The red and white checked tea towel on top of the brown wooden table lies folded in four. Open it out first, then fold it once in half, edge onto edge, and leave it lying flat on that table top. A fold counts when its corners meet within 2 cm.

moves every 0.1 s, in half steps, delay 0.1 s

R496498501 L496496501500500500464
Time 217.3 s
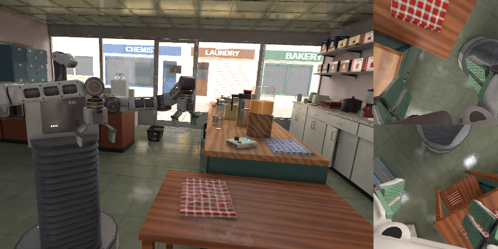C512 R409572472500600500583500556112e313530444 L499567551500600500417500444112e461547636

L508508492498492501500
L529528478494478502500
L543542468493468504500
L546546463491464504500
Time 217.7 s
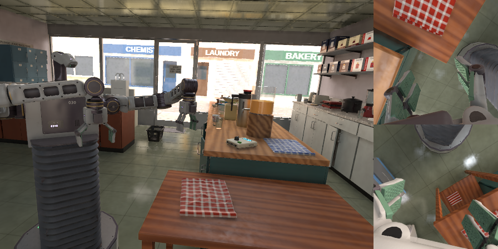C512 R409572473500600500583500556112e313530444 L504572548498600498423497436076e461544636

R498496501 L544542464490464503500
L544542464490466503500
L544542464490466503500
L544544464490466503500
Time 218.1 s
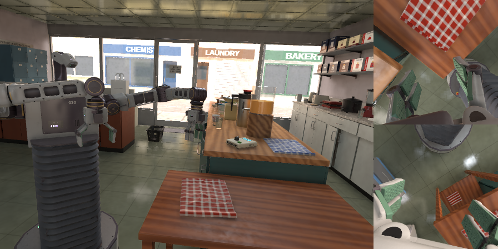C512 R409572473500600500583500556112e313530444 L514582540496600491442491419076e462531631

L544544464490466503500
L546544463490466503500
L544544464490464503500
L542548464490464503500
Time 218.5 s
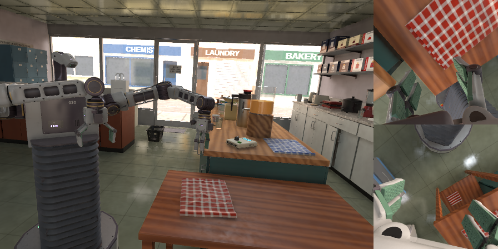C512 R409572472500600500583500556112e313530444 L524592532496599485465484408076e464525621

L539560467490466501500
L536576472490468501500
L527578478492472502500
L520566482494476502500
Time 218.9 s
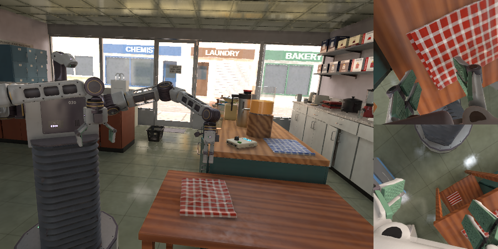C512 R409572472500600500583500556112e313530444 L533607525498598478489478403076e467525611

L512542489496484499500
L503518495
L498498499498498499500
hold
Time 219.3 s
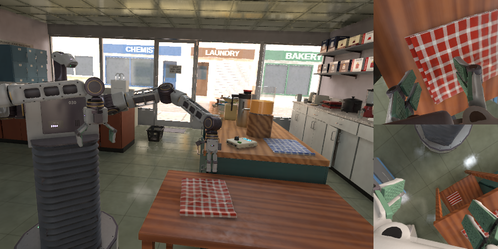C512 R409572472500600500583500556112e313530444 L535616523500597476498476403076e468528606

hold
hold
hold
L495494503
L493492504
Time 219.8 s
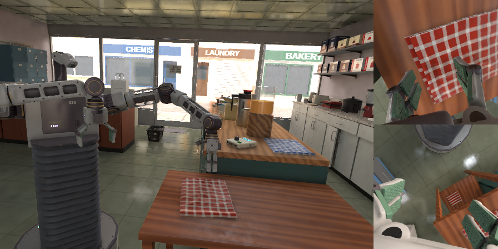C512 R409572472500600500583500556112e313530444 L535616523500597476498476403076e468528606

hold
hold
hold
L502516483
L504536468
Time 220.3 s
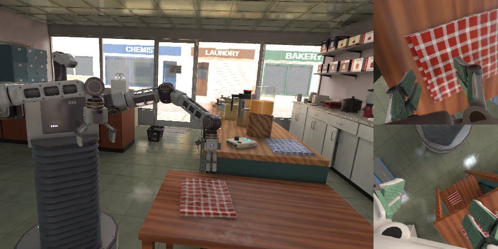C512 R409572472500600500583500556112e313530444 L535615523500597476498476403076e468528607

L506546461
L507542465500500500500
L503532479
L498522494
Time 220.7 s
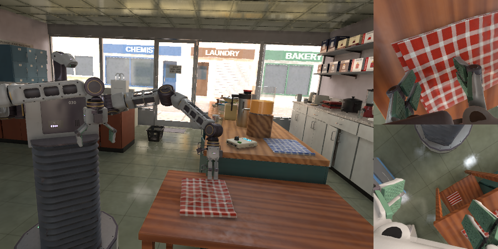C512 R409572472500600500583500556112e313530444 L537624515499597476498476403076e470531596

L496508501
hold
hold
hold
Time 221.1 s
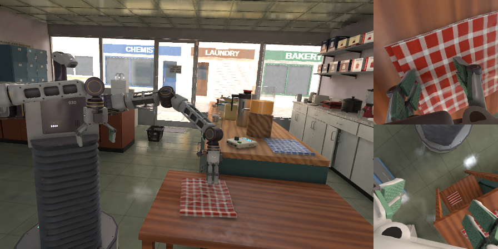C512 R409572473500600500583500556112e313530444 L537628515499597476498476403076e470532594

hold
L496496501
hold
L496498501
hold
L498498501
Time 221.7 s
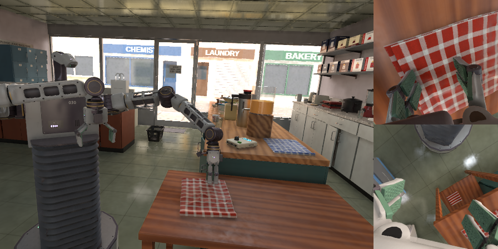C512 R409572472500600500583500556112e313530444 L537628515500597476498476403076e470532594

L498498499
hold
hold
L496496501
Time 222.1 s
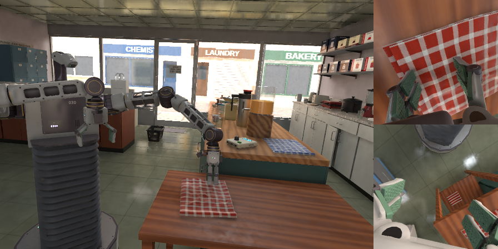C512 R409572472500600500583500556112e313530444 L537629514499597476498476403076e470533594

L496498501
hold
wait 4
L498498501
hold
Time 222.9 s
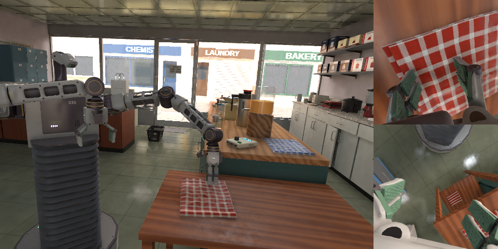C512 R409572473500600500583500556112e313530444 L537629514500597476498476403076e470533594

hold
L496496501
L496498501
hold
hold
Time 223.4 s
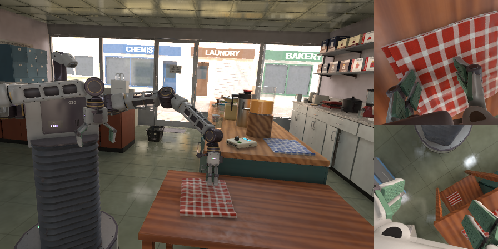C512 R409572472500600500583500556112e313530444 L537630514499597476498476403076e470533593

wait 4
L496498501
hold
hold
L498498501
hold
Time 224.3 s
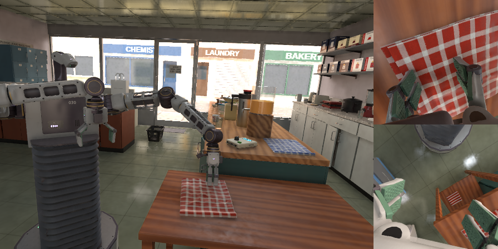C512 R409572472500600500583500556112e313530444 L537630514500597476498476403076e470533593

hold
L496496501
hold
L497496497
L496496486
L496496478e498498461
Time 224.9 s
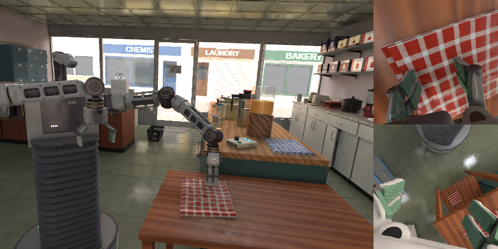C512 R409572473500600500583500556112e313530444 L537630514500597476498476403076e470533593

L495496474e497494455
L497496474e496496453
L496496476e495496456
L497494482e494498462
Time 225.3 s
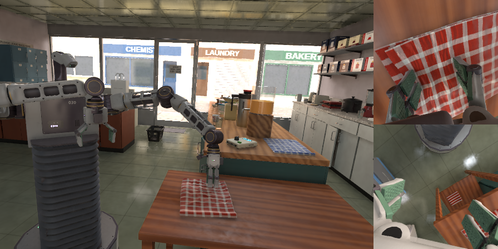C512 R409572472500600500583500556112e313530444 L537631509499597476499476403076e470532586

L498494492e498504478
Le499506488
hold
hold
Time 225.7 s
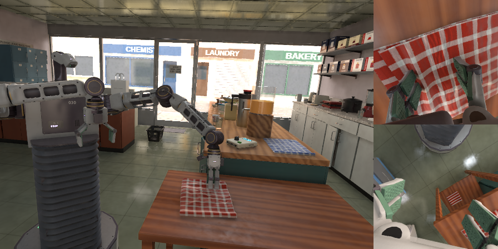C512 R409572472500600500583500556112e313530444 L537630506499597476499476403076e469530582

hold
hold
L496496501
L497496503500500500460
L496494507500500500460
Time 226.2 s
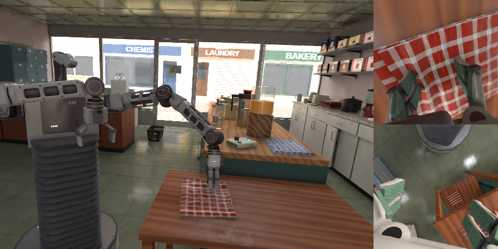C512 R409572472500600500583500556112e313530445 L537630506499597476498476403076e469530582

L497492513500500500460
L498492515500500500460
L498492515500500500462
L498490515
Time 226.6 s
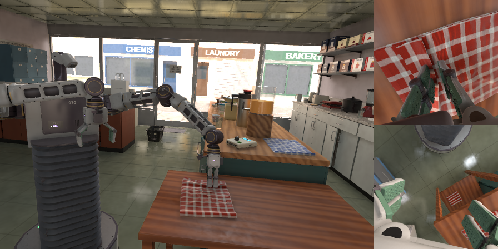C512 R409572473500600500583500556112e313530444 L537630509499597476498476403015e469530584

L497492513
L496494509
hold
hold
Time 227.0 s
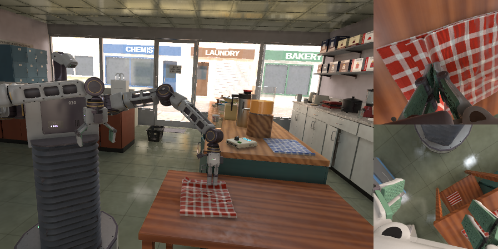C512 R409572473500600500583500556112e313530444 L537629511499597476498476403002e469529586

R500498500501500498476 L496492501499502498500
R514500505504502491500 L490468501499510488500e499488521
R527502509509506485500 L484444502500518475500e495468545
R533502514511506480500 L480430501501524471500e488454542
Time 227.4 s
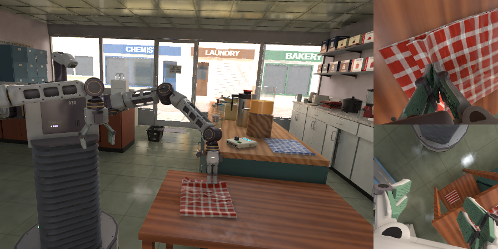C512 R412573473504600502584496555089e313531444 L536626511504597475492476403002e469527589

R535502514513506480500 L480430501501526471500
R536504509511506480500 L481438499501524471500
R537504509511506480500 L481448499501524471500
R538502511511506480500 L479462499501524471500
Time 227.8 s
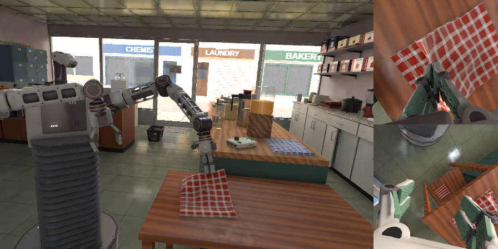C512 R420574475518598511584479550088e313535444 L532612511521594473470480407002e465516599

R538502513510506483500 L477474498501524471500
R538502513510506483500 L476480496499524471500
R538502513510506483500 L478480493499526471500
R538502511509506481500 L476482494501526471500
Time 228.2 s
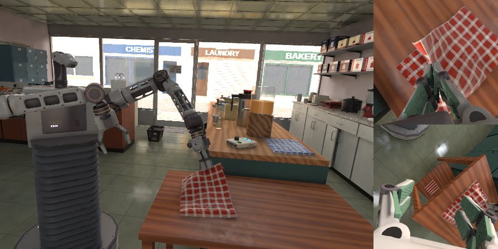C512 R429575478530594517583465544088e315539443 L528608510535588467450488414002e461509604

R536500509509506481500 L478482493501524471500e475452476
R531500508510504485500 L478482495499520473500e475454469
R527500507509504487500 L481484497500518477500e481468476
R525500510507504488500 L483488498501516481500
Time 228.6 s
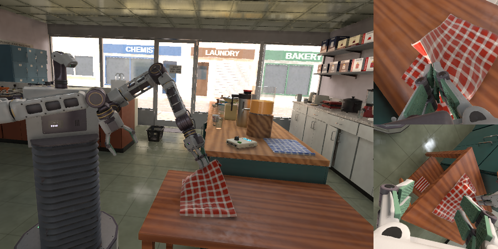C512 R437576480541588523580453538088e316543444 L524605508546579460435500424002e456499602

R525500510507504486500 L483488498499518482500e507516527
R527500509507504486500 L481488499499518480500e521542555
R529500509507504486500 L481486497500518475500e522550558
R534500510509504485500 L480482495499522471500e516548554
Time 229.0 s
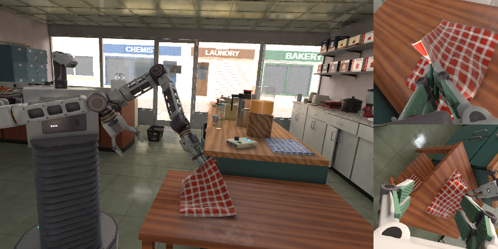C512 R443576482550583526576444533088e317547444 L521603508551572454427510433002e456500608

R536500509510506483500 L478480493499524471500e513548550
R536500511510506483500 L476480494500524469500e513550548
R536500511510506483500 L476480494500524469500
R538500511510506483500 L476482494498526469500
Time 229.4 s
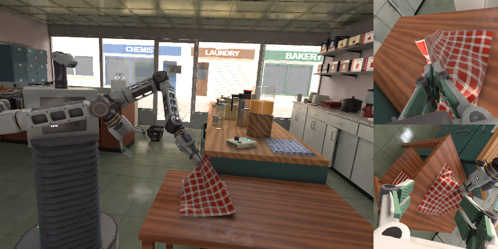C512 R451577484560575529570434526088e319551445 L516600507557561445420526446002e458510620

R538502511510506483500 L474482494499526471500
R538502511510506483500 L474482496501524471500
R536502511510506483500 L476482496500524469500
R537500509509506481500 L474482494498524469500
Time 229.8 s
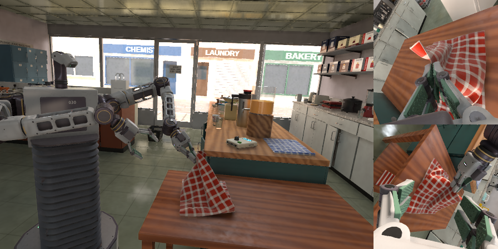C512 R460578486570564532563424517088e322557447 L512596505558548434419543461002e459519629

R538500511509504481500 L474482494498524469500
R538500513510504483500 L474482494501524471500
R536500511510506483500 L474482496501526471500
R536500511510506483500 L476482496498526469500
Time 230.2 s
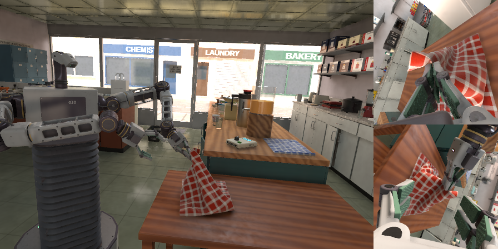C512 R469579488578553534553416509088e325562450 L507593504554535423424560475002e458526636

R534502510510506485500 L476486496498524469500e498520515
R532502510507504488500 L482490496499524471500
R525506510 L487496499501524473500
R521506509501502496500 L494498500499522473500
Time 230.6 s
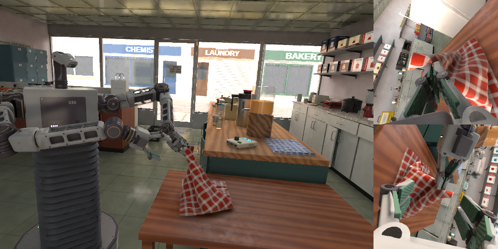C512 R477580490584543534545411502088e329568454 L503592503545524414436575487002e457529639

R517506510 L496502499500520475500
R515506509 L496502499500518477500
R515504509 L496502499500518477500
R514506507 L496500501498518478500
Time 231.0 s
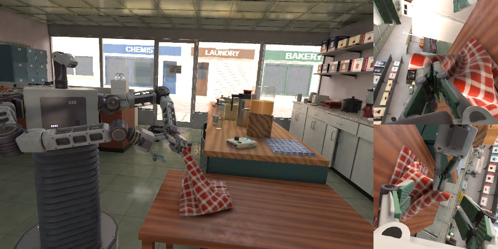C512 R482582492584542534544410501088e333569457 L503593503536517408448586496002e457535641

R508502506 L496500501498512486500
hold
hold
hold
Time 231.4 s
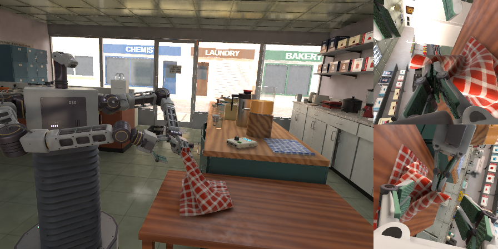C512 R484583493584542534544410502088e335569459 L503593503531513406455589498002e457537642

hold
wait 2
R495492503
hold
hold
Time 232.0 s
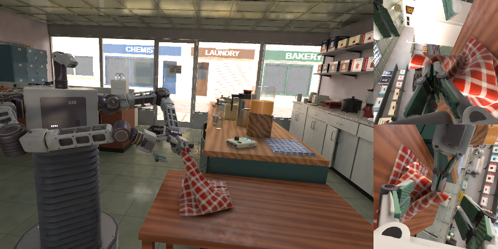C512 R483583493584542533544410501088e335569459 L503593503531513406455589498002e457537642

hold
R500494500514506505477
R504492499526512512500
R506492500532516512500
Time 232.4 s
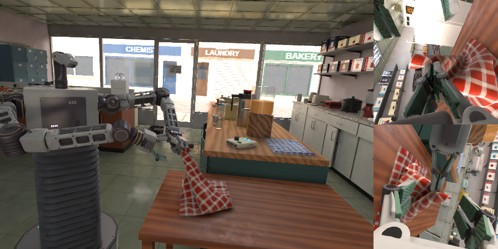C512 R484582493584542534546412494079e335569459 L503593503531513406455589498002e457537642

R506492500532518512500
R504494499532516512500
R504492499532516512500
R504492501532516512500
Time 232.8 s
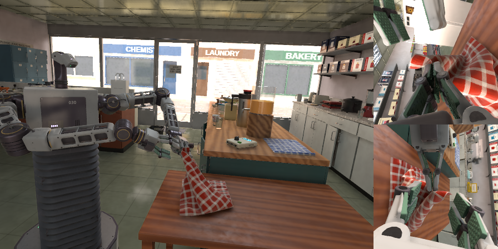C512 R486582492584542534552421468065e337568461 L503593503531513406455589498002e457537642

R506490500532516512500
R506490500532516512500
R506492498530516513500
R504492501530516513500
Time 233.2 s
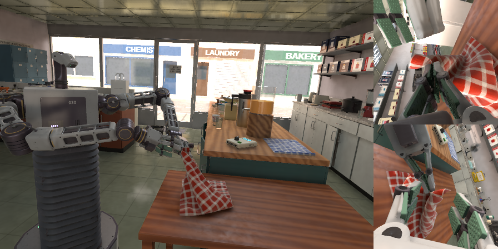C512 R488581492584542534554437444065e339568463 L503593503531513406455589498002e457537642

R504492501532518512500
R506492498532518512500
R506492498530516513500
R504490499530516513500
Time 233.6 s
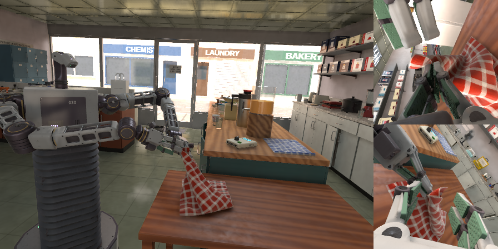C512 R490580492584543533551458425065e341567464 L503593503531513406455589498002e457537642

R504490501532516512500
R504490501532516512500
R506492500532516512500
R506490498532516512500
